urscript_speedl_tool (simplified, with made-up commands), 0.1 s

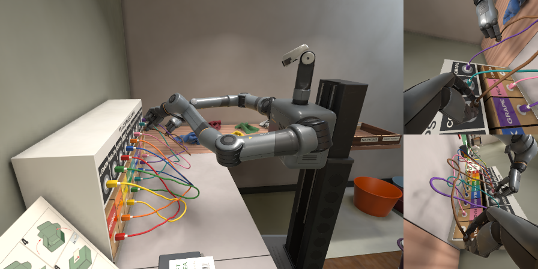R -208 428 1252, -69 72 0, -19 -19 -96, 1, tips 14 35 124, 25 60 126, 6 45 64, -14 43 56. L -265 312 997, -66 73 -16, 41 17 -90, 3, tips 16 -33 124, 25 -59 125, 6 -45 64, -14 -43 57. Base. Camera 567, 0 33 94, 100 -1 0

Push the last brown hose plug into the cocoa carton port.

right: speedl(in_tool([0.000, 0.000, 0.000, 0.00, 0.00, 0.00]), a=5)
right: rq_move(255)
right: set_thumb([0.000, 0.000, 0.000])
right: set_index([0.000, 0.000, 0.000])
right: set_middle([0.000, 0.000, 0.000])
right: set_ring([0.000, 0.000, 0.000])
left: speedl(in_tool([0.000, 0.000, 0.000, 0.00, 0.00, 0.00]), a=5)
left: rq_move(255)
left: set_thumb([0.000, 0.000, 0.000])
left: set_index([0.000, 0.000, 0.000])
left: set_middle([0.000, 0.000, 0.000])
left: set_ring([0.000, 0.000, 0.000])
set_base([0.000, 0.000, 0.00])
